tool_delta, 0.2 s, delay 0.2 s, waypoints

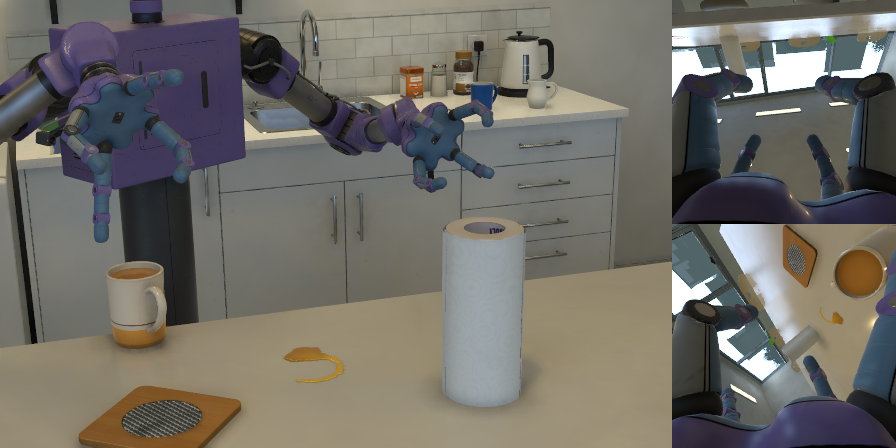R -281 346 1423, 40 49 -78, 79 25 56, 102, tips 0 -61 178, 146 0 157, 0 61 179, -146 0 157. L 226 448 1916, 36 3 -93, 69 66 30, 120, tips 0 70 178, 70 0 179, 0 -70 179, -70 0 179. Camera 1633, -1 29 96, 100 2 0

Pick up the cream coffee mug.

R582520485498539530501t500500500i500500500m500500500r500500500 L507486541482517463501t500499500i500500500m500500500r500500500
